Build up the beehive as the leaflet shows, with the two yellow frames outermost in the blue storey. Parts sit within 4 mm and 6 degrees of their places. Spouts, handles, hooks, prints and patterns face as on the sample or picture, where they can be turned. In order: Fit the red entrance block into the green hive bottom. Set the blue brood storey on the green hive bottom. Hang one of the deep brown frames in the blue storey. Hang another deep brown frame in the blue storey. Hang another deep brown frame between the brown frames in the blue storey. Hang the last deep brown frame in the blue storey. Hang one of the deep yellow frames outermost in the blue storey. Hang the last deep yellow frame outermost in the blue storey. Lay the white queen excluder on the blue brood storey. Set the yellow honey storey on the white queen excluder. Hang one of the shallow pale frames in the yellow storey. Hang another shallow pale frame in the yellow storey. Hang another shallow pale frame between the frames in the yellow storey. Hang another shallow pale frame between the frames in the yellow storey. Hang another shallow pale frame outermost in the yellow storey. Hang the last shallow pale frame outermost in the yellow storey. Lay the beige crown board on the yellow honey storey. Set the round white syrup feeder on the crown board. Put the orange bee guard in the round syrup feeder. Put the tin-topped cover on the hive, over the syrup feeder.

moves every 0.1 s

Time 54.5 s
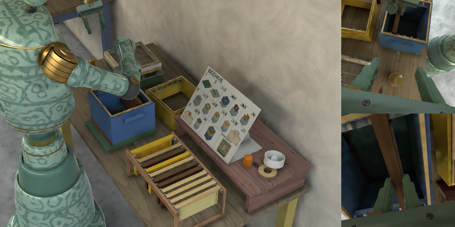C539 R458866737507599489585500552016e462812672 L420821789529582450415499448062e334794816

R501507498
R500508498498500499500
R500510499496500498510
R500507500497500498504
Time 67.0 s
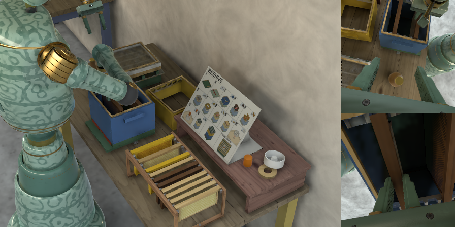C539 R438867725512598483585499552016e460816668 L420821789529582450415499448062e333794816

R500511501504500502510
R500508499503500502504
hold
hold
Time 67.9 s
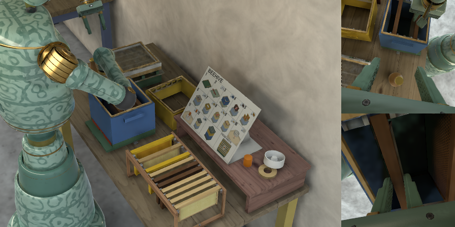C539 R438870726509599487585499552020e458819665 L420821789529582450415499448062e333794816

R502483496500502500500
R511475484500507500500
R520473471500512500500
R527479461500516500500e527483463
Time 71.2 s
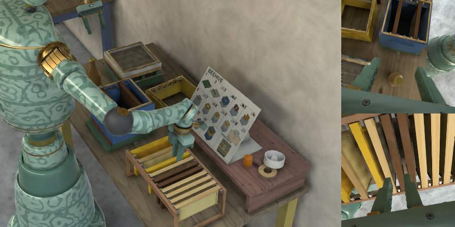C539 R509858623486599492553500415020e461782586 L420821789529582450415499448062e333794816

R500526501499500500500
R500534501
R499533500
R499527500
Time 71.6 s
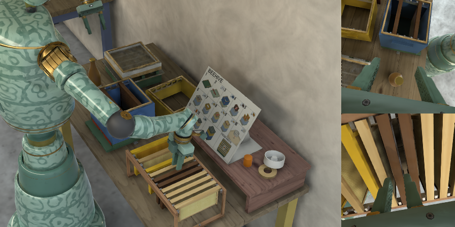C539 R509869623486599491553500415020e462788590 L420821789529582450415499448062e333794816

R499520500
R500514500
R500507500
hold
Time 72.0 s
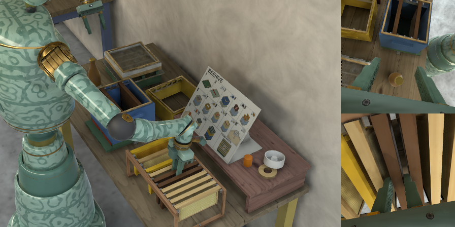C539 R509877624486599491553500415020e462792592 L420821789529582450415499448062e333794816

hold
R500499499500501500479
hold
hold
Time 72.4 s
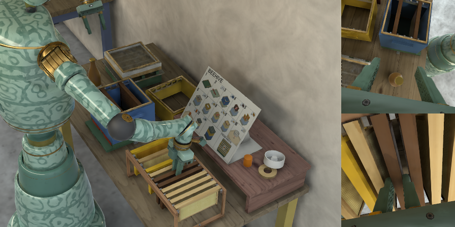C539 R509877624486599491552500415016e462792592 L420821789529582450415499448062e333794816

hold
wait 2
R500491500
R500480500
R500464500
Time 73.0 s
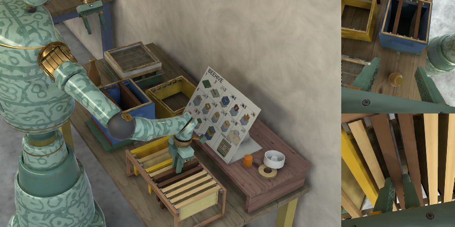C539 R509872623486599491552499414016e462790590 L420821789529582450415499448062e333794816

R499451500
R500443500
R500441500
R500443501
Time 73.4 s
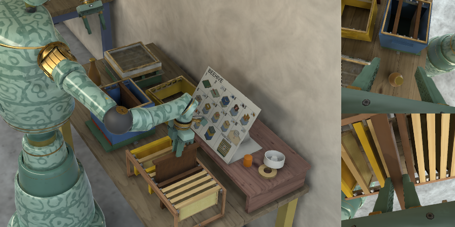C539 R509849623487599491552499415016e461779585 L420821789529582450415499448062e333794816

R498446503500499500500
R493457513500494500500
R487469525500489500500
R480482538500485500500
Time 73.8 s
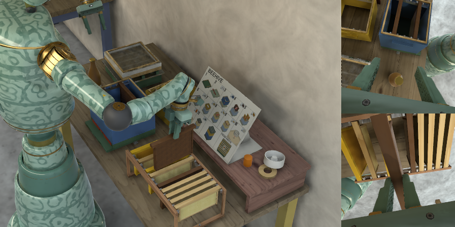C539 R505833630488599489561499420016e461774584 L420821789529582450415499448062e333794816

R476490545500482501500
R474496548500481501500
R475499548501480500500
R474500549501480500500
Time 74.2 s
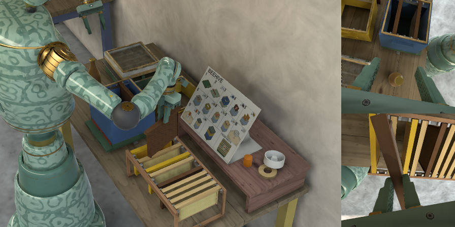C539 R495832650492599486580498441016e467780591 L420821789529582450415499448062e333794816

R474499548500480501500
R474499548500480501500
R475500548501481500500
R475500548501481500500
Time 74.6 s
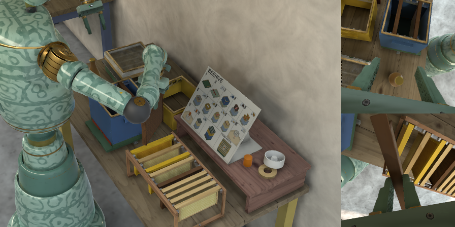C539 R484832670496599484594498465016e475785606 L420821789529582450415499448062e334794816

R474499548500480500500
R474499548500480500500e514510549
R474499548500481501500e512506550
R474499547500481501500e510501551
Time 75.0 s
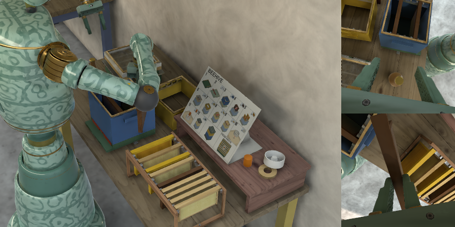C539 R473832691500598483600499494016e481789626 L420821789529582450415499448062e334794816

R475499547501480500500
R474499548501480500500
R474499548501481500500e499496553
R475499548500481500500e494497553
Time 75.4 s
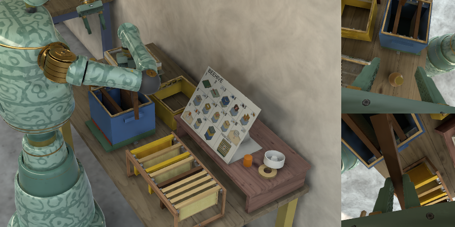C539 R463832711505598484598499522016e482788649 L420821789529582450415499448062e334794816

R475500547500480500500e489500552
R475500546501480501500e487498549
R476499544501482501500
R482499534501486500500
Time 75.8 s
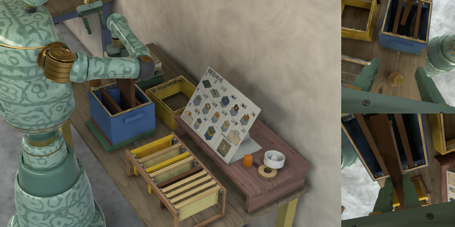C539 R453832730509598485588499548016e477787670 L420821789529582450415499448062e334794816

R488499522501491500500
R494500510501496500500
R498499503
hold
hold
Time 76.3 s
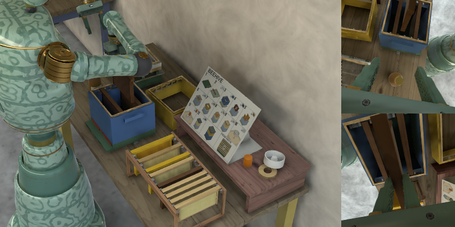C539 R451832734510599486585499553016e474787676 L420821789529582450415499448062e334794816

R500505499
R500513499
R500526500501500501500e491528494
R500536500e487538492
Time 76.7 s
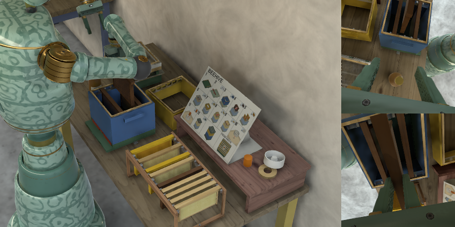C539 R451838734509599487585499553016e472793675 L420821789529582450415499448062e333794816

R500543499502500501500e483542490
R499546500502500501500e480541489
R499544500502500501500e478537489
R499541499501500501500e479532490
